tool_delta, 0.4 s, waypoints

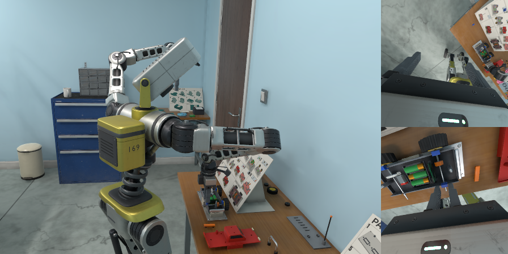R 99 642 1099, 0 100 0, 14 0 -99, 20. L -111 203 1524, 0 100 0, 69 0 -72, 110. Base. Camera 721, 1 27 96, 100 -4 0

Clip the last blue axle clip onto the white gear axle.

R523486470500500527504 L500500500 B500500500
